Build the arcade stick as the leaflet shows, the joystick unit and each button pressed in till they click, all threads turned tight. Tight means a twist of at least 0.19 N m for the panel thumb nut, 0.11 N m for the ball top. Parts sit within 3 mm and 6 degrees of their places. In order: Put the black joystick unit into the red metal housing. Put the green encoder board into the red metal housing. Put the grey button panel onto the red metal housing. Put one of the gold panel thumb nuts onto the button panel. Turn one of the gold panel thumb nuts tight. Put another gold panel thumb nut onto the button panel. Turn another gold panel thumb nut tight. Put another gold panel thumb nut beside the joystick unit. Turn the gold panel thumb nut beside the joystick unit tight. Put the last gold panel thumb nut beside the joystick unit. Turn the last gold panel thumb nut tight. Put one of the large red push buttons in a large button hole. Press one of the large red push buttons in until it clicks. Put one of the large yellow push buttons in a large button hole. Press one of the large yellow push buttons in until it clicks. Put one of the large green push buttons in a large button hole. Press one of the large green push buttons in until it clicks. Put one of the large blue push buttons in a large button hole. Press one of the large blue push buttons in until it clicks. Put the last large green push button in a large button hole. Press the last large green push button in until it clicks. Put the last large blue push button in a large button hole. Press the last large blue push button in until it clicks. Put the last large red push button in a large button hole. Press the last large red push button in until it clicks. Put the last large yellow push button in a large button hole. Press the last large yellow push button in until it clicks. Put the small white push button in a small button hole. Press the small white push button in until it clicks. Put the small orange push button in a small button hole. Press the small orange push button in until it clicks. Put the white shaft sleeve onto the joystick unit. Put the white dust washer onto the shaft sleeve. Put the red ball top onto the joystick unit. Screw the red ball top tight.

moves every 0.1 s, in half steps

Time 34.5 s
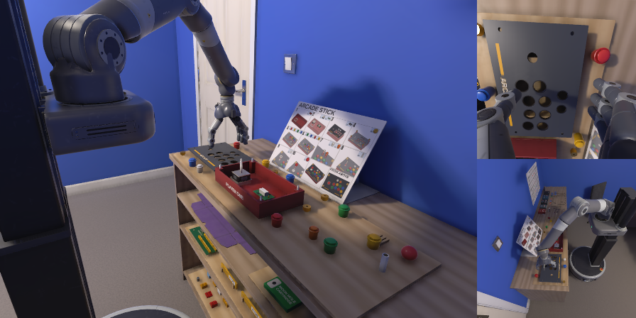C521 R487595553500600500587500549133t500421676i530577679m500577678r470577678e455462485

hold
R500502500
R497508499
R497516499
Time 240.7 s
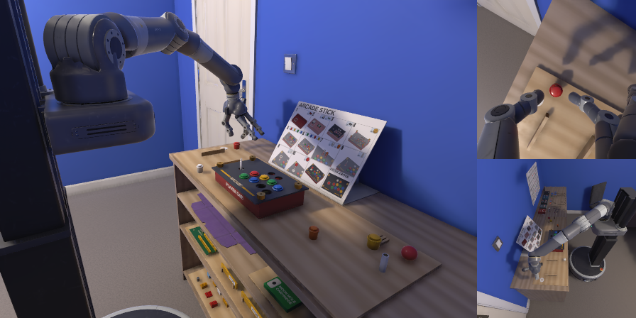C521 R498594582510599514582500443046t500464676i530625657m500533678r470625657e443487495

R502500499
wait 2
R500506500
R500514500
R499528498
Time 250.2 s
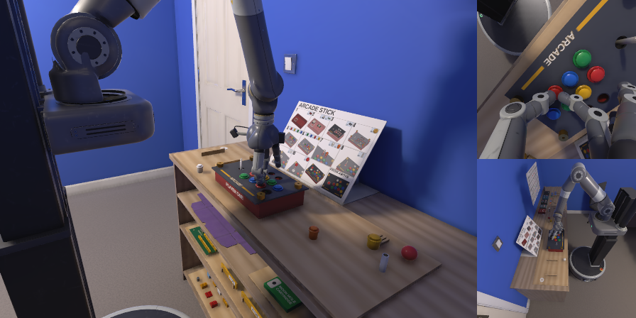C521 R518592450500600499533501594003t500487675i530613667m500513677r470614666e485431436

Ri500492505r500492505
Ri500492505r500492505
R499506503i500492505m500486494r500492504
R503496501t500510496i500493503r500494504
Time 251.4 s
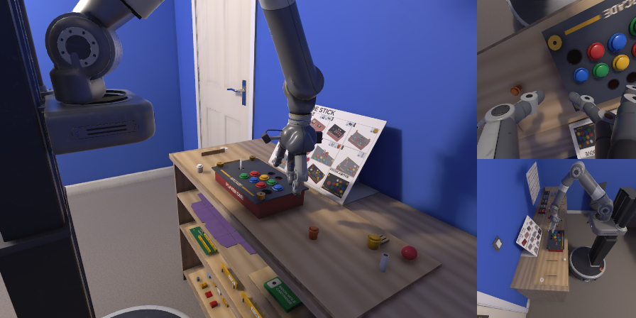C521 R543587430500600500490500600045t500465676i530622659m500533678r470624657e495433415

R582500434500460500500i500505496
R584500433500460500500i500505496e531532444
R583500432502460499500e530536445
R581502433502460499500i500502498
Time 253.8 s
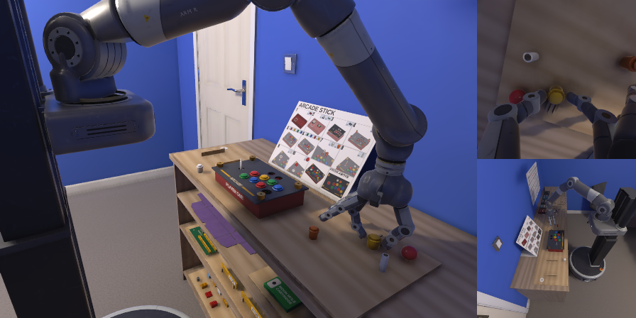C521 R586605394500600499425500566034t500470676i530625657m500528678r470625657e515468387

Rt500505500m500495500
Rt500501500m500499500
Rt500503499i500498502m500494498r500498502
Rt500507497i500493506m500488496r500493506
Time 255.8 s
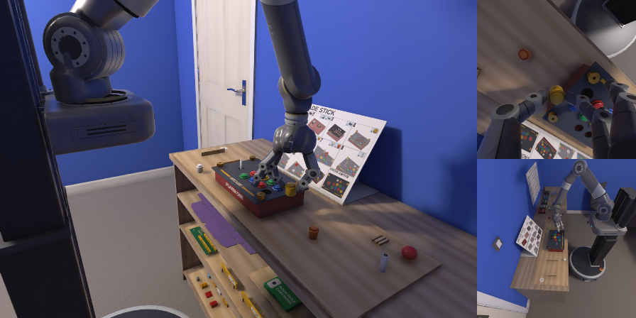C521 R535586430500600500409500541028t500474675i530597675m500525678r470597676e494431405

R424500553498486501500
R440500541499490503500e480486540
R463500524501494502500e487492524
R483500510e495496508
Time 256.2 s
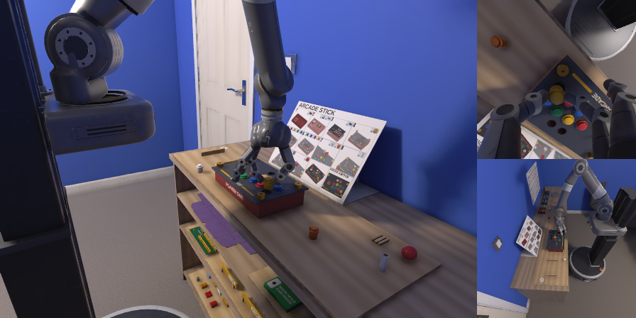C521 R523586439500600500406500533028t500474675i530595676m500525678r470597676e489428414

hold
hold
hold
R500504500
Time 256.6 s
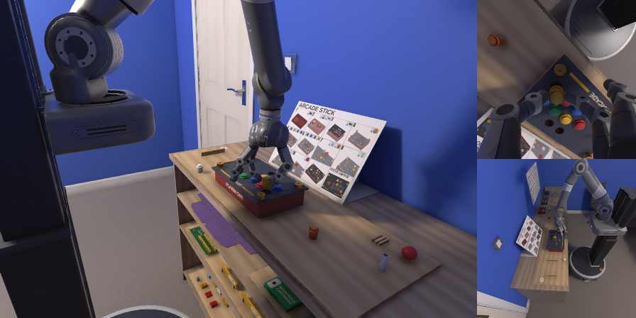C521 R522586439500600500406500533028t500474675i530595676m500525678r470597676e489428414

R500508500
R500516500
R500520500
R500520500
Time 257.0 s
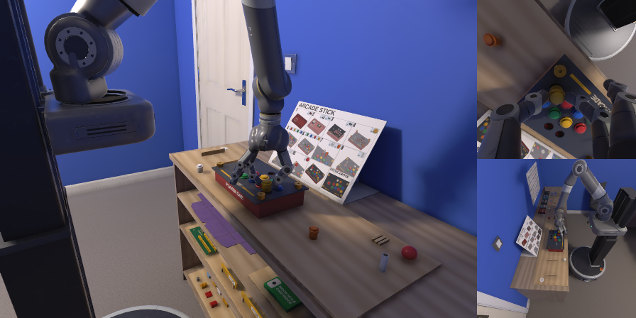C521 R522590439500600500406500533028t500474675i530595676m500525678r470597676e491430415

R500518500
R500514500
R500508500
R500504500
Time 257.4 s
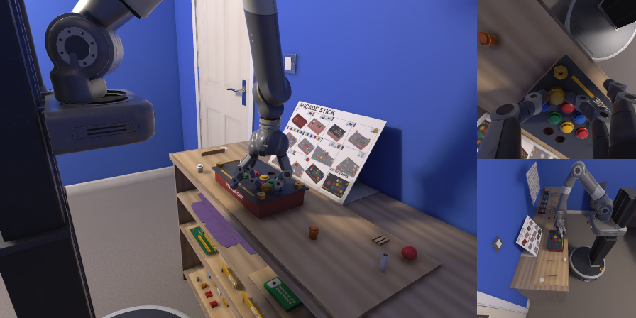C521 R522593439500600500406500533028t500474675i530595676m500525678r470597676e493432416

hold
hold
hold
R500498500500498500500t500505499m500492498
Rt500501500m500499500
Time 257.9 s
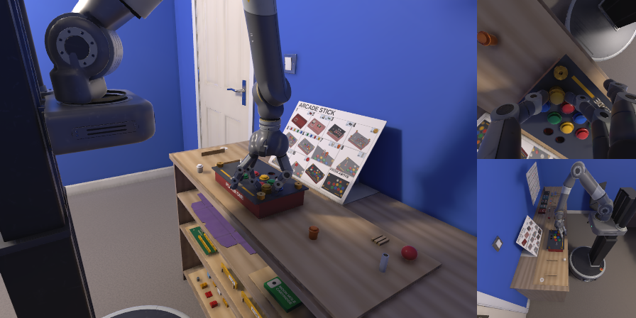C521 R522593439500600500405500532028t500473676i530595676m500525678r470597676e493432416

Rt500499500m500501500
Rt500497500m500502500
R500498500t500496500m500503500
R500494500
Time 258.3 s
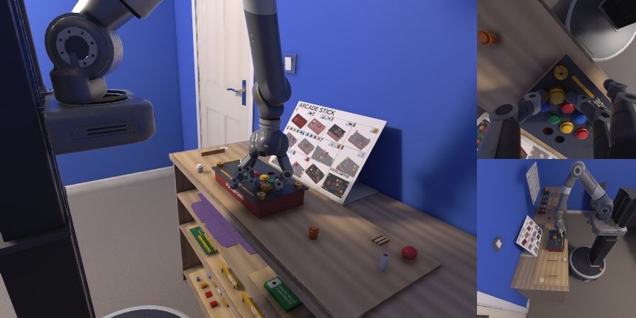C521 R522593439500600500405500532034t500471676i530595676m500528678r470597676e493432416

R500490500500498500500t500497500i500508496m500502500r500508496
R500488500t500505500i500530481m500495500r500528481
R500490500t500505500r500526482
R500492500t500505500m500494500
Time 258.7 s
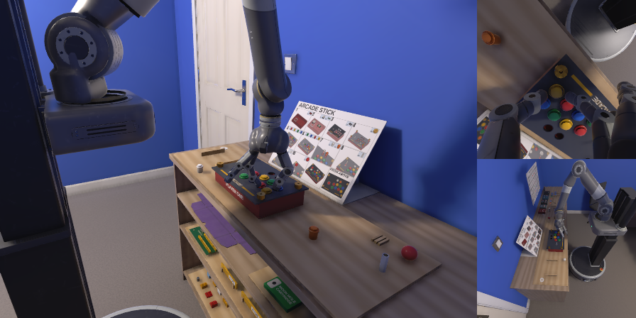C521 R522590439500600500405500531030t500472676i530619662m500526678r470619662e492430415

R497496499t500505500m500494500
Rt500505500m500494500
R498500501t500505500m500494500
R498500501t500505500m500494500
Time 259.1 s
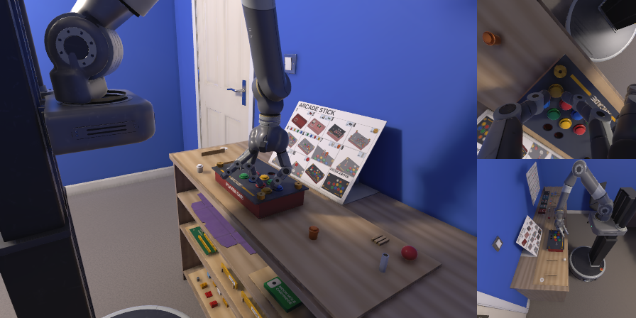C521 R522590439500600500405500531018t500477676i530624657m500519678r470624657e491430415

Rt500505500m500494500
R497500499t500505500
Rt500505500
R498502501t500502499i500499500m500495498
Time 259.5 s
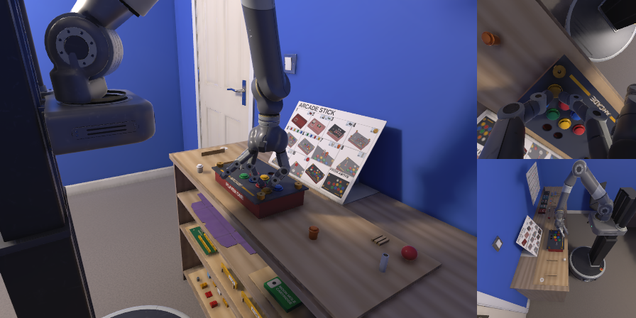C521 R521590439500600500405500531007t500483676i530624657m500513678r470624657e491430415

R500506500t500505498i500497503m500491496r500497502
R500510500t500502500i500501499m500501500r500500499
R500514500t500501501m500503502r500501499
R500514500
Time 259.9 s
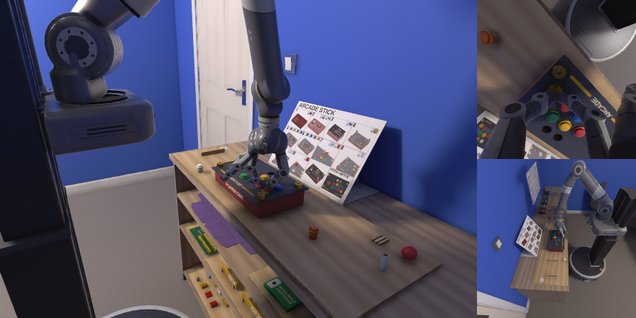C521 R521592439500600500405500531000t500486675i530623659m500508676r470623658e492431416

R500514500i500503497m500505503
R500516500m500506503
Rt500499501m500507504
Rm500508504
Rm500508504
Rt500498501m500509505
Rm500510505
R498508501m500511505
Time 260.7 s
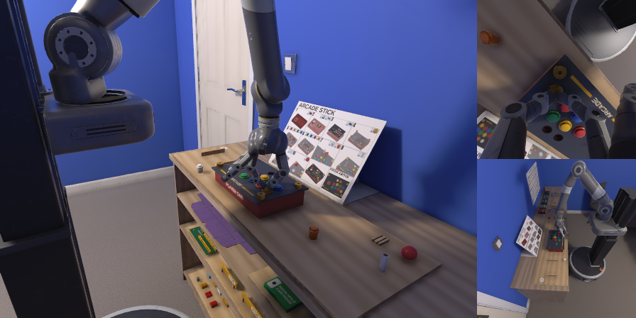C521 R521592439500600500405500531000t500486675i530622659m500509676r470625657e492431416

R495496503t500492501m500517505
R486480515t500482501m500528505
R472466531t500481500m500528502
R455470553t500487499m500510498
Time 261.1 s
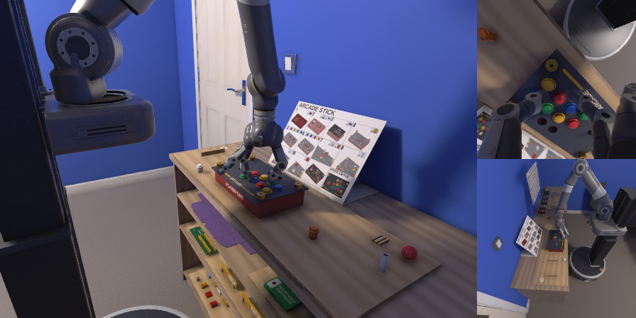C521 R517586444500600500405500531042t500470676i530622659m500536680r470625657e489428417

R438482572t500494499m500499497
R430494582m500494498
R427498584
R427500584
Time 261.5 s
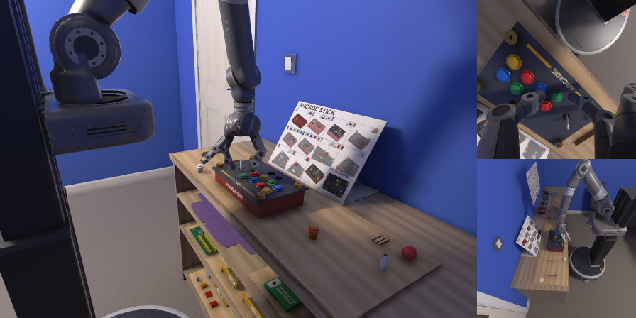C521 R501585462500600500405500531041t500467676i530622659m500531678r470625657e480425430

R427500584
R427500584
R428500586500500500500
R428500586
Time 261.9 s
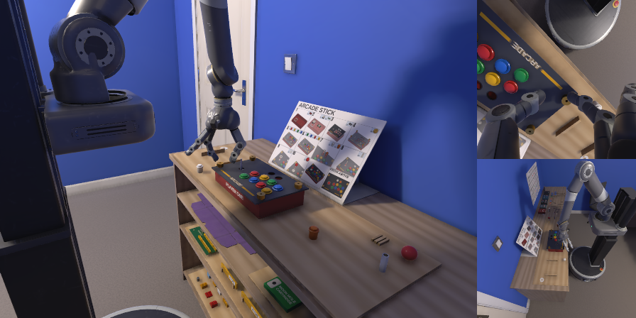C521 R485585481500600500405500532041t500467676i530622659m500531678r470625657e471425444

R425500585e452508557
R427506584e453512558
R429514580e461520559
R437528573e466530560
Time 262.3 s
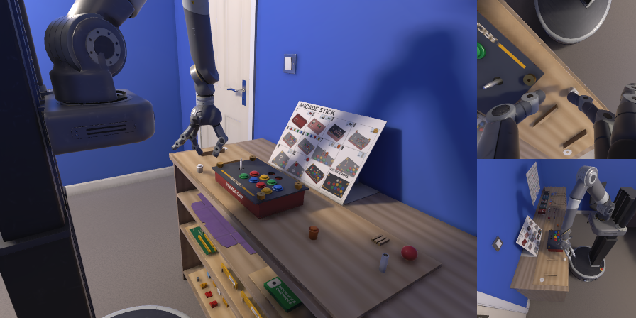C521 R469587499500600499405500532041t500467676i530622659m500531678r470625657e461428457

R444538566
R459536548
R474524530
R488512512
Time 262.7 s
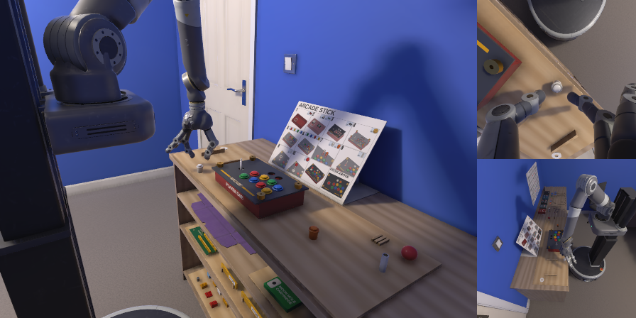C521 R461594508500600499405500532041t500467676i530622659m500531678r470625657e456435467

hold
hold
hold
R500506500
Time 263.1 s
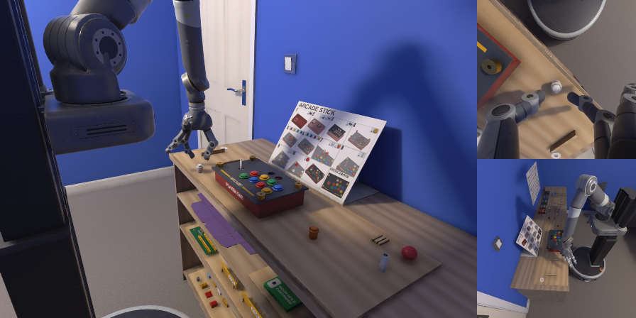C521 R461594508500600500405500532041t500467676i530622659m500531678r470625657e456435468

R500514500
R502528499
R502538499
R502538499
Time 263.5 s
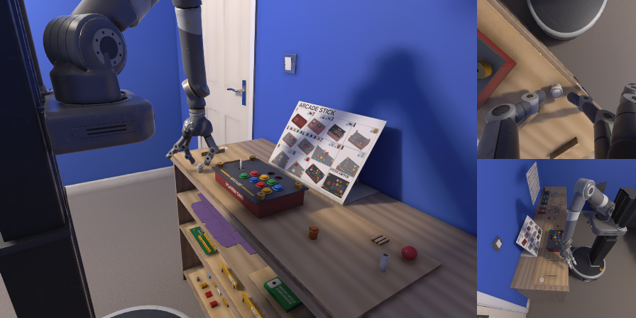C521 R461601508500600500405500532041t500467676i530622659m500531678r470625657e457440471

R501530502t500503500i500503497m500496500
R500520500t500504500m500495500
R499512498t500504500m500495500
Rt500504500i500503497m500495500
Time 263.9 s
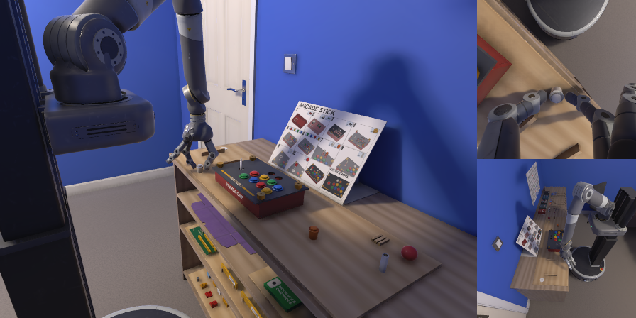C521 R461605508500600500405500531032t500470675i530622660m500526678r470625657e457444474

R500500500t500504500m500495500
Rt500504500m500495500
Rt500504500m500495500
Rt500499500m500499500
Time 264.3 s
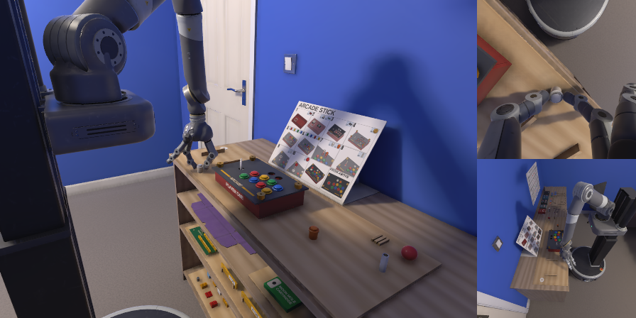C521 R461605508500600500405500532025t500474676i530621660m500522679r470625657e457444474

Rt500503499i500502498m500494498r500498502
Rt500506498i500499501m500488496r500493506
R505490497t500509497i500495504m500486494
R512478493i500493506m500487495r500492506
R530458484t500510497i500492506m500487495r500492506
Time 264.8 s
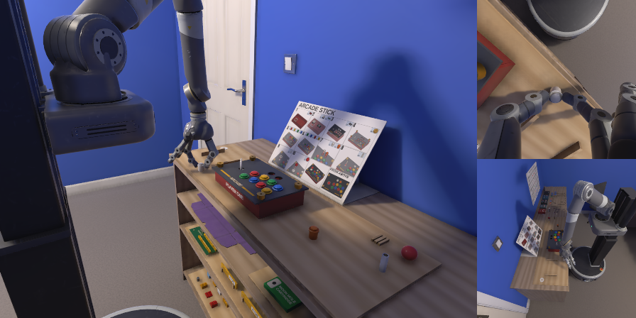C521 R463603508500600500405500531023t500474675i530616664m500520677r470617663e458442472

R548442476i500493505r500492506
R565432468r500492505
R577428461i500499501r500492505
R580428459r500492505
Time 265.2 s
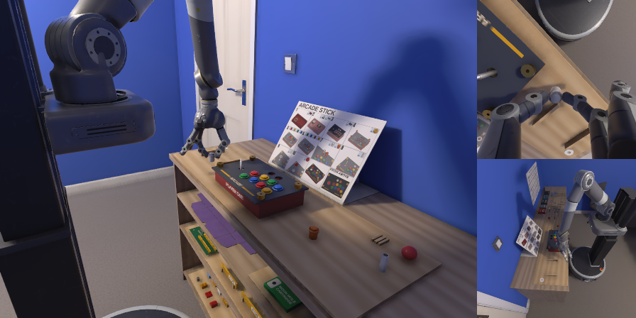C521 R476588501500600500405500531022t500474675i530607671m500520677r470607670e465431458

R579430457r500492505
R584440457
R588454456
R593476453e530494454
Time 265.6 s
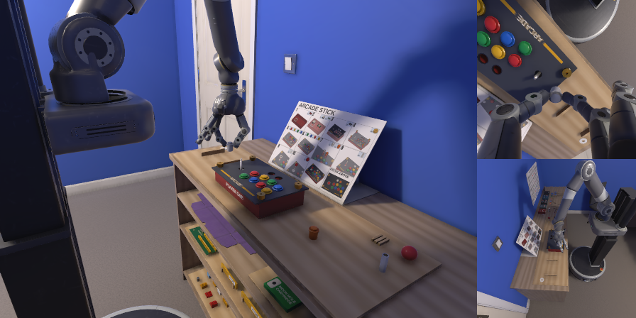C521 R494575491500600500405500531022t500474675i530608670m500520677r470600675e471424442

R598494450e537508464
R598514450
R594528450
R585542456
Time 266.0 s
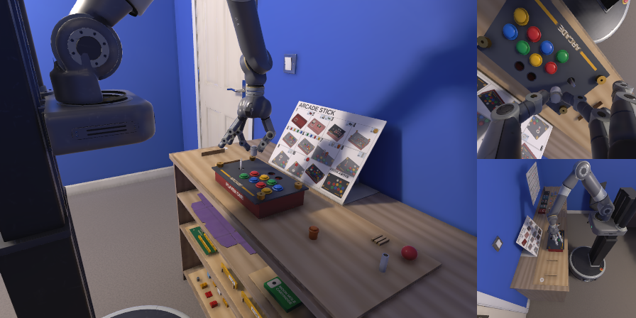C521 R516577480500600500405500531022t500474675i530608670m500520677r470599675e481428435

R577550461
R557542470
R537526480
R516512492
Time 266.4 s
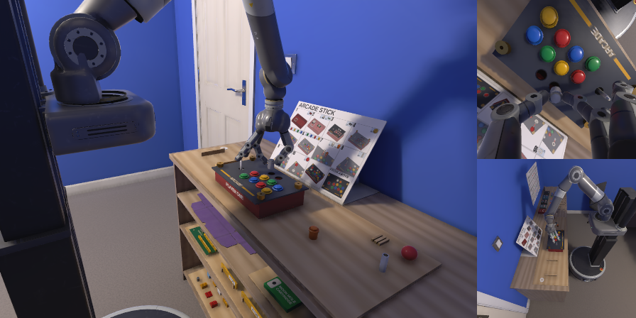C521 R529586474499600500405500531022t500474675i530608670m500520677r470599675e491436432

hold
hold
hold
R499502498
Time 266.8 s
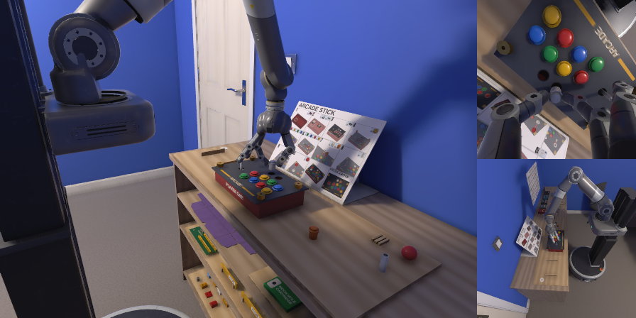C521 R529587473500600500405500531022t500474675i530608670m500520677r470599675e491436432

R499508498
R498516501
R498520501
R498520501
